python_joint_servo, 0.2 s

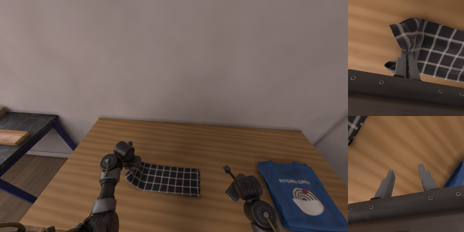R joints -4 11 -13 115 -4 -88 -32, 441 -248 931, 37 -6 -93, 71 -62 33, 50. L joints 13 -1 16 89 -41 -96 24, 501 299 890, 11 2 -99, -1 -100 -3, 3. Torso joints 945. Base. Head 7 41. Camera 134 11 1649, 75 9 -66, 12 -99 0
right.servo_j([-0.074, 0.185, -0.222, 2.011, -0.068, -1.541, -0.552])
right.gripper.move(0.050)
left.servo_j([0.224, -0.014, 0.277, 1.553, -0.713, -1.673, 0.420])
left.gripper.move(0.003)
torso.move(0.945)
base.move(0.000, 0.000, 0.000)
head.move(0.122, 0.721)

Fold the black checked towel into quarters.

right.servo_j([-0.073, 0.185, -0.224, 2.010, -0.068, -1.541, -0.550])
left.servo_j([0.201, -0.054, 0.245, 1.665, -0.706, -1.713, 0.449])
left.gripper.move(0.000)
